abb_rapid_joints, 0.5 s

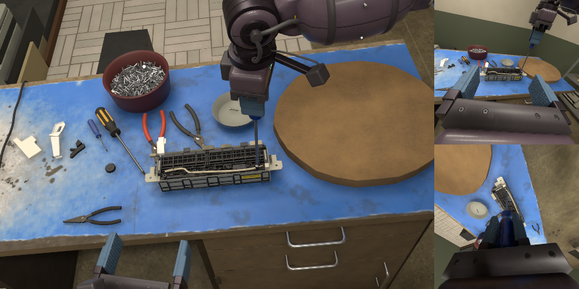R joints 83 65 -69 97 -90 86 -159, 653 -251 259, 1 1 -100, -47 88 0, 24. L joints 36 39 -36 112 -120 14 -13, 610 37 234, 55 -84 -1, -84 -55 0, 94. Torso joints 214. Camera 329 103 801, 47 -37 -80, -73 -67 -11
T_ROB_R: MoveAbsJ [83.5,65.3,-69.3,96.5,-89.6,85.5,-158.7], vmax, fine, tool0;
T_ROB_R: g_MoveTo 24.3;
T_ROB_L: MoveAbsJ [35.8,39.5,-36.1,112.3,-119.5,14.2,-12.8], vmax, fine, tool0;
T_ROB_L: g_MoveTo 93.6;
Set_torso [214.5];

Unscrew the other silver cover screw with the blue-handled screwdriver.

T_ROB_R: MoveAbsJ [82.9,65.3,-68.4,96.9,-89.9,85.9,-102.7], vmax, fine, tool0;
T_ROB_R: g_MoveTo 0.0;
T_ROB_L: MoveAbsJ [35.7,39.4,-36.1,112.3,-119.5,14.1,-12.8], vmax, fine, tool0;
